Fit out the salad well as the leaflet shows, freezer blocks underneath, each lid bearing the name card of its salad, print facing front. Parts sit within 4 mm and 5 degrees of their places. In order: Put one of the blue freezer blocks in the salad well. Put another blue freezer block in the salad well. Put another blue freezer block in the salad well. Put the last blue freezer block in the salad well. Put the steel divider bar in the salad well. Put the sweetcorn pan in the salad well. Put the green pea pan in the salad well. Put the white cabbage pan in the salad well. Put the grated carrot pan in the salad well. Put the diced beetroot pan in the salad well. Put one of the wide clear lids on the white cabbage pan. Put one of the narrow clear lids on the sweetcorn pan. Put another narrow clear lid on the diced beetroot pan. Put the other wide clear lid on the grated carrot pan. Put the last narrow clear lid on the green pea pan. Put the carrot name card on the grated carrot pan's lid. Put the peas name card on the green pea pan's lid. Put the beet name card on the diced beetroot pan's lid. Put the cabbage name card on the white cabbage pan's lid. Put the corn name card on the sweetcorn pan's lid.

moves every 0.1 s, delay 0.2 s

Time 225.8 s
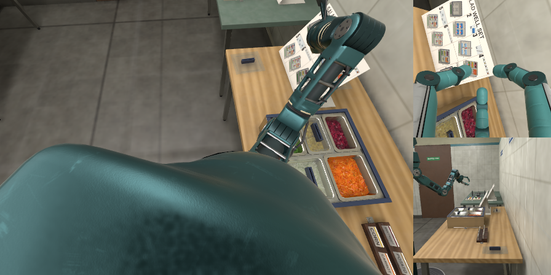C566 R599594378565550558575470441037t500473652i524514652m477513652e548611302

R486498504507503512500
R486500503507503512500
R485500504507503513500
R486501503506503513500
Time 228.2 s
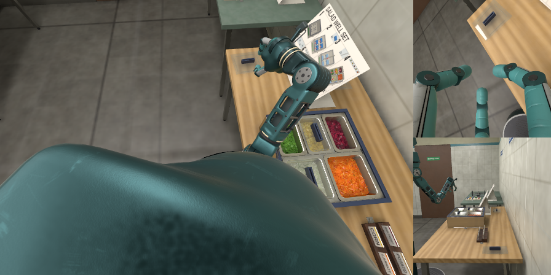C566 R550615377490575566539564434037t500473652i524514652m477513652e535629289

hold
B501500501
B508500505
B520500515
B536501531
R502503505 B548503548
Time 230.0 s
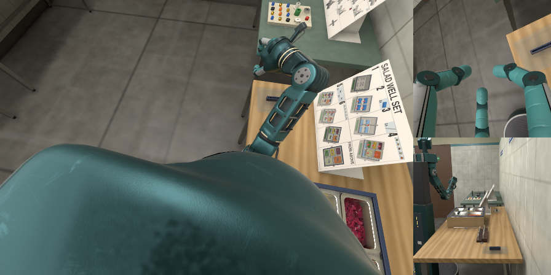C566 R549616377490575565539563433037t500473653i524514652m477513652e534629288

B511502463
R503502503 B514502453
B516502444
B518501436
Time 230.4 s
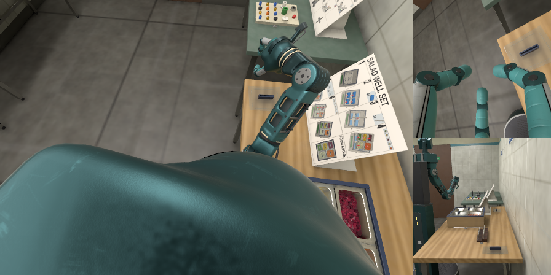C566 R549615377490575566539564434037t500473652i524514652m477513652e535629289

B519501428
R501500500 B522501421
B523500415
R501501501 B525500408
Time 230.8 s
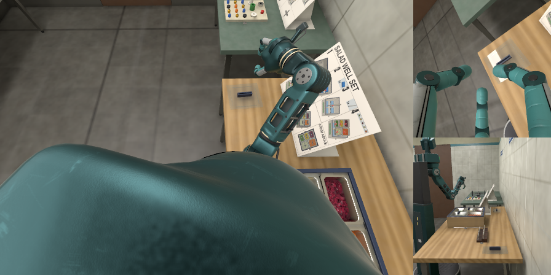C566 R550615377490575566539564434037t500473653i524514652m477513652e535629289

B526499404
B527499401
R501500499 B527498397
R501500499500501500500 B527498397
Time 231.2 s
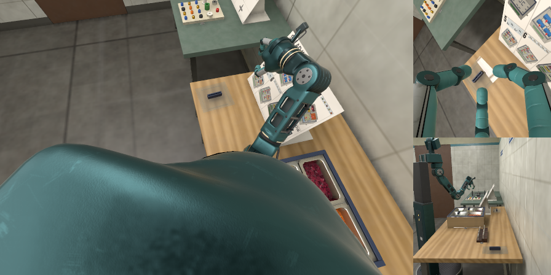C566 R550615377490575566539564434037t500473653i524514652m477513652e535629288

B527498398
B527498400
B527498403
B526498407
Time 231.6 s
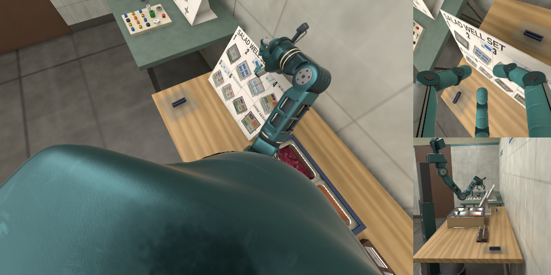C566 R550615377491575566539564433037t500473653i524514652m477513652e535629288

B525498411
B523498416
R499499500 B521498424
B519498431
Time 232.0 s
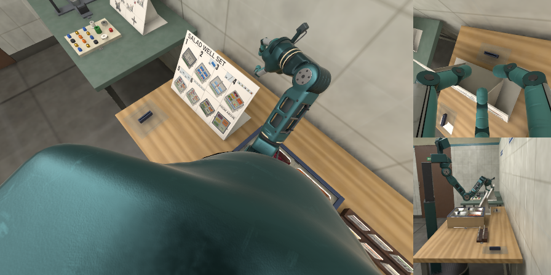C566 R550615377491575566539564433037t500473653i524514652m477513652e535629288

B517498440
B514499450
R499500500 B512499460
B509499470
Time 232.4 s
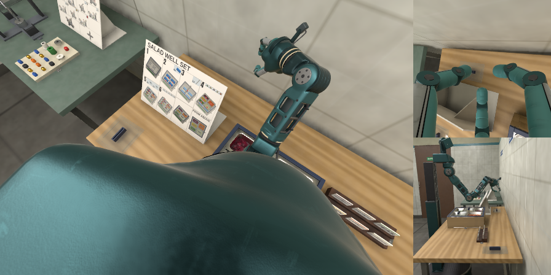C566 R550615377491575566539564433037t500473652i524514652m477513652e534629289

R498500500500499500500 B507499479
B503499489
R498499500
hold
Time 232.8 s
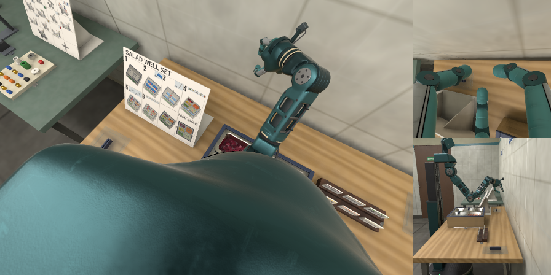C566 R550615377490575566539564433037t500473653i524514652m477513652e534629289

hold
hold
hold
hold
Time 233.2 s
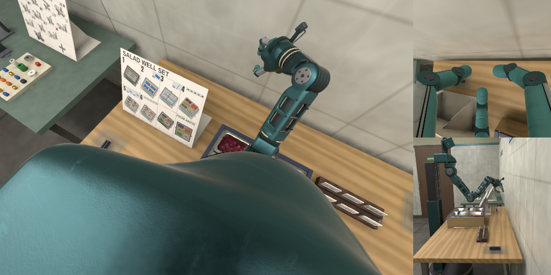C566 R549615377490575566539564434037t500473652i524514652m477513652e535629289

hold
B500500500
R500502500
R500510500e500509500
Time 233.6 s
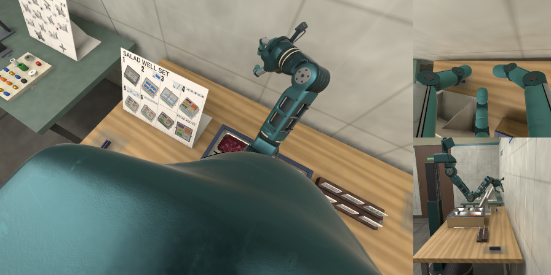C566 R549615377490575566539564434037t500473652i524514652m477513652e534629289

R500519500e500518500
R500526500e499525499
R500527500e499525498
R500525500e499524499
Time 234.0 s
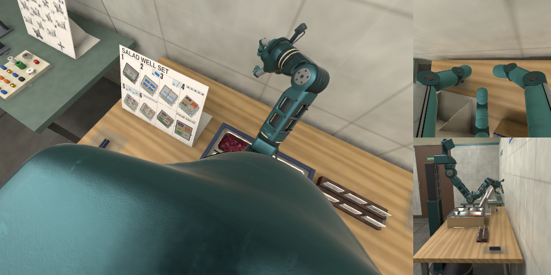C566 R549616377490575566539564433037t500473653i524514652m477513652e534628289

R500521500e500522500
R500515500e502519503
R500508500e502512503
hold
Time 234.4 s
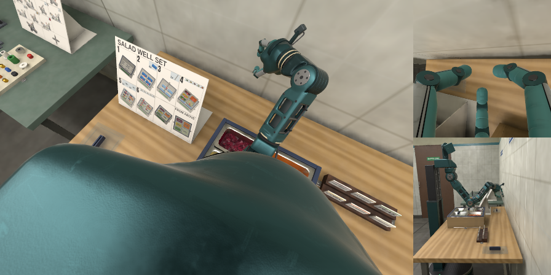C566 R549617377490575566539564434037t500473653i524514652m477513652e534629288

hold
hold
hold
R493504505500498500500
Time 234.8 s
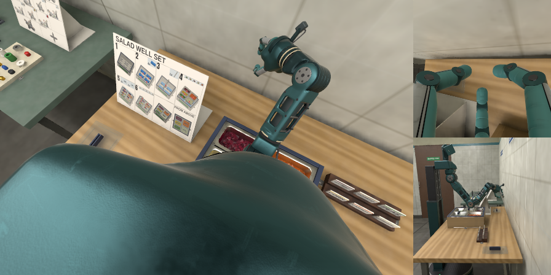C566 R549615377490575566539564434037t500473653i524514652m477513652e535629289

R486509511500496500500
R476514519500493500500
R469517523500492500500
R462519526500490500500
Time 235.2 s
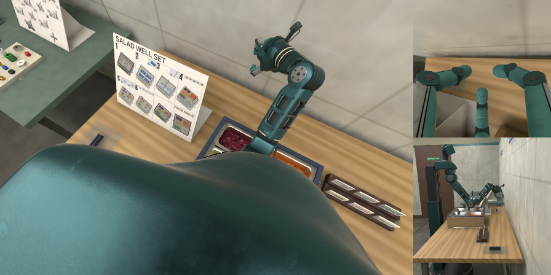C566 R546617380488575565542564435037t500473652i524514652m477513652e533629290

R459520525500490500500
R457520524500489500500
R457520523501490500500
R456520522501490500500
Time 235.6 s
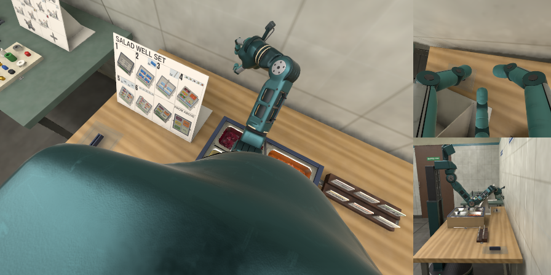C566 R530625390479575563550563441037t500473653i524514652m477513652e528629293

R455520520500490500500
R454520518500490500500
R453519516500490501500
R453519514500490501500
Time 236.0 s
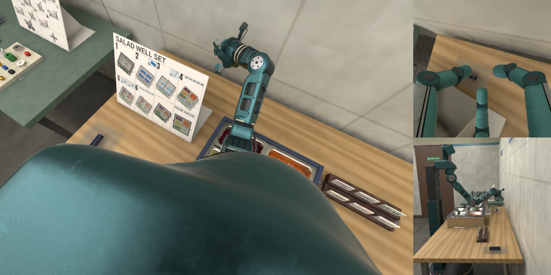C566 R511633399470575559558563449037t500473653i524514652m477513652e522628298

R453519513501490500500
R452520511501490500500
R454522510500491500500
R462526507500493500500
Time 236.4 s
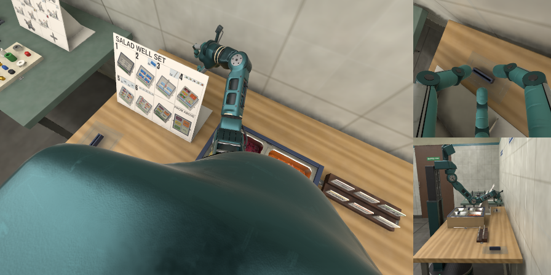C566 R492641405462575555565564458037t500473653i524514652m477513652e516625302

R473528504500495500500
R485526502500497501500
R493518501
R499510500
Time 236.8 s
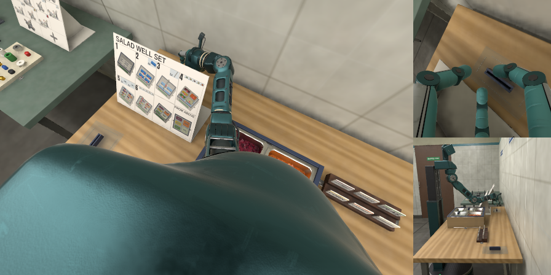C566 R477652407457575550568563464037t500473653i524514652m477513652e510623306

hold
hold
hold
R501509500500499499500
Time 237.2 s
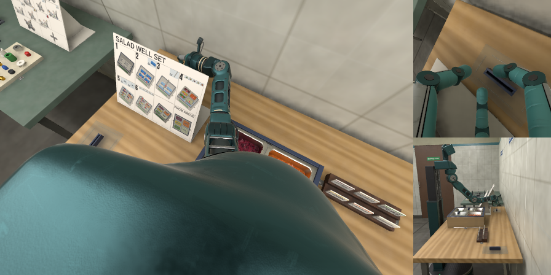C566 R476656408456574550568564465037t500473653i524514652m477513652e509622306

R501520499501498499500
R501529499
R501532499500499500500
R501527500500499500500
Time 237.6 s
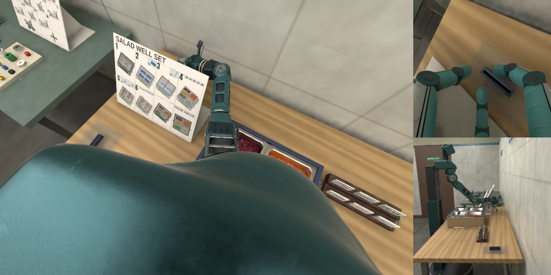C566 R477661407456574550569564466037t500473653i524514652m477513652e510622307

R500518500
R500509500
hold
Rm498501501
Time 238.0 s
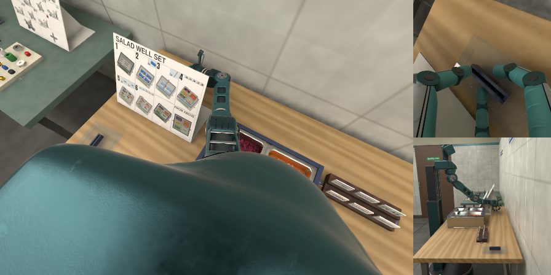C566 R477671407455574550569564467036t500473653i524514652m478513652e510619310

hold
Rt500503500i498499500m501500501
Rt500509500i493496500m506497501
Rt500512500i490494500m509495501
Rt500510500i490494500m508495500
Rt500504498i494497497m506497497
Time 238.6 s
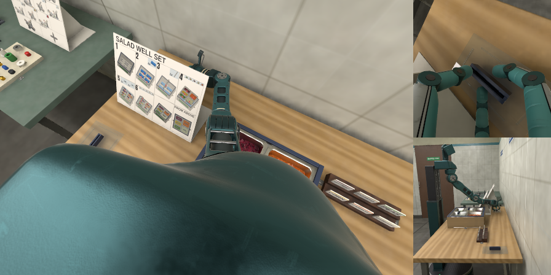C566 R477671407455574550570564467031t500476653i522513652m480512652e510619310

Rt500507496i490494494m511494493
Rt500511493i483490489m518490488
Rt500511494m518490489
hold
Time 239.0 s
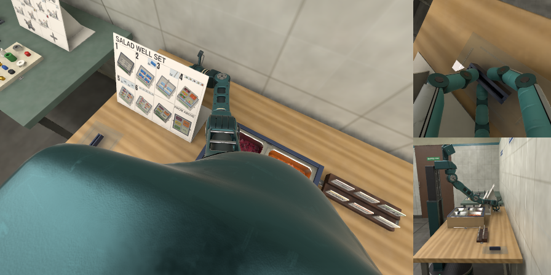C566 R477671407455575550570564467015t500486651i515509652m486508652e510619310

Rt500508496m518490489
R500500500t500507497i483491490
R500494500
R500486500i483491490m518490489
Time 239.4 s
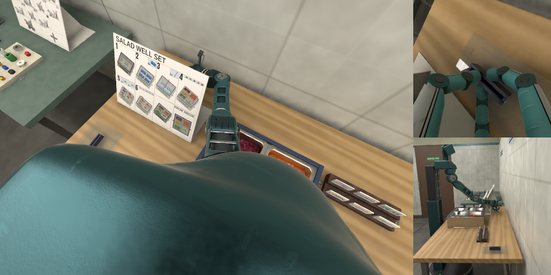C566 R477671407455574550569564467012t500489649i514508651m486508652e510619310

R501473500i483491490m518490489
R500462500t500503499i483491490m519490489
R500452500t500502499i483492490m519490488
R500447500i483492489m520490488
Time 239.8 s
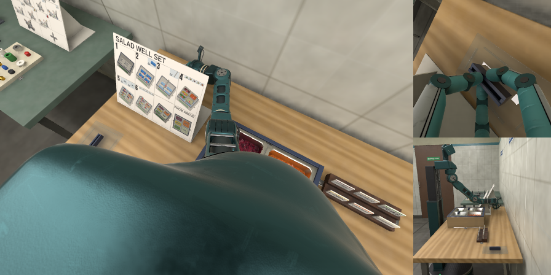C566 R477663407455574550570564467010t500492648i513508651m486508652e510621308

R500445500i482492490m520490488
R500445500i482493490m520491488
R500450500i483493490m520491488
R500456500t500501499i482493490m520491488
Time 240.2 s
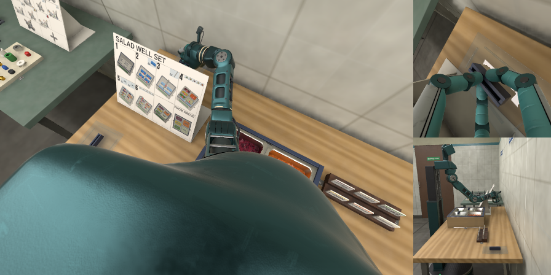C566 R477642407456575550570564467009t500492648i513508651m486508652e510621307

R500466500i482494490m520491488
R500478500t500501500i482494490m521492488
R500489500i482494490m521492488
R500496500i482494490m521492488
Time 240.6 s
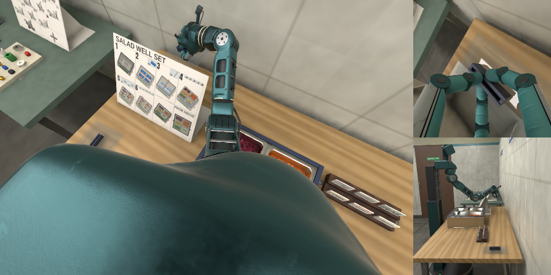C566 R477626407456575550570564467010t500492648i513508651m486508652e510618311

Ri481495490m521492488
Ri481495490m521492488
Ri481495490m521492488
Ri481495490m521492488 B496500494
Rt499500500i481495489m522492487 B489500483
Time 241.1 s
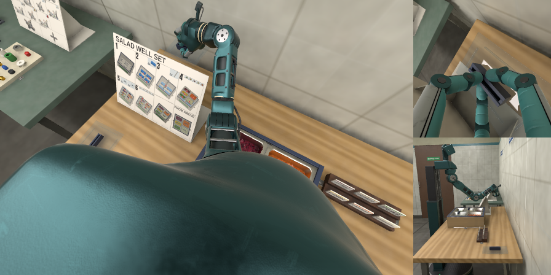C566 R477624407455574550570564467009t500492649i513508651m486508652e510617311

Ri481495489m522492487 B480501469
R501498497i481496489m522493487 B473501456
Ri481496490m521493487 B466502445
R501498498t500499500i481496490m521493487 B460502437
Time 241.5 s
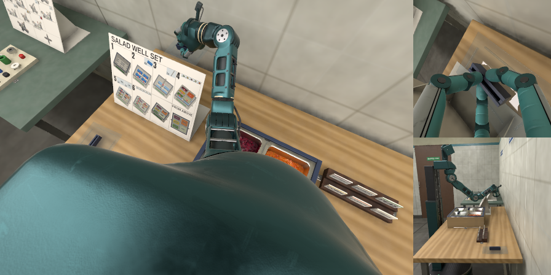C566 R477625407455575549570564467010t500492649i513508651m486508652e510617310

Ri481496490m522493487 B455503429
Ri481497490m522493487 B452503424
R500499499t500499501i481497490m522493487 B449504419
Ri481497490m522493487 B448504419
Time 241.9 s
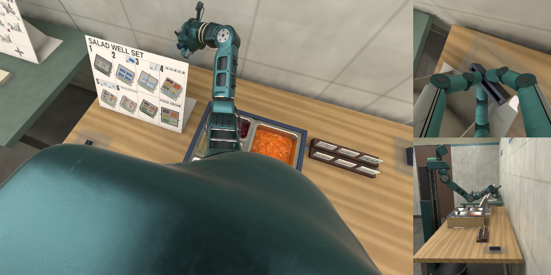C566 R477624407455574550570564467010t500491648i513508650m486508651e510617311

R500500500500501500500i481497490m522493487 B449504419
R499500500i481497490m522493487 B451504423
Ri481497490m522493487 B454503428
Ri480497490m522493487 B459503436
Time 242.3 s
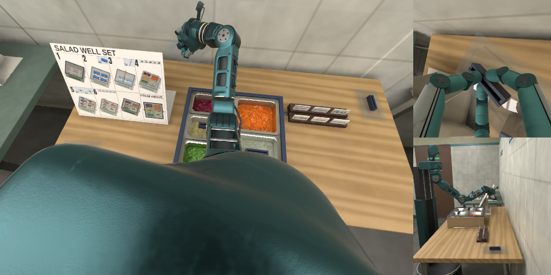C566 R478624407455574550569564467010t500490649i513508650m486508651e510617312

Ri480497490m522493487 B465502445
Ri480497490m522493487 B471502455
R499501501t500499501i480497490m522493487 B479501468
Ri480497490m522493487 B487501479
